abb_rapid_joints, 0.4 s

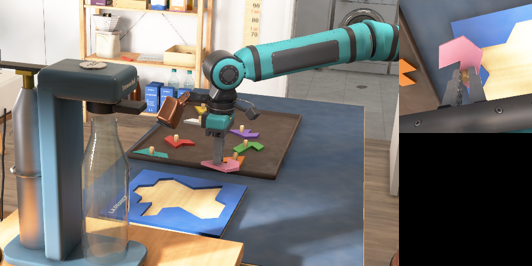R joints -26 24 76 -1 80 30, 816 365 82, 0 -1 -100, 7 100 -1, 12. Camera 612 1732 633, 17 -93 -33, -98 -20 4
MoveAbsJ [-25.9,24.4,75.7,-0.6,79.6,30.1], vmax, fine, tool0;
g_MoveTo 11.6;

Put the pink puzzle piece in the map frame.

MoveAbsJ [-31.9,31.7,64.3,-0.3,83.7,44.4], vmax, fine, tool0;
g_MoveTo 0.2;
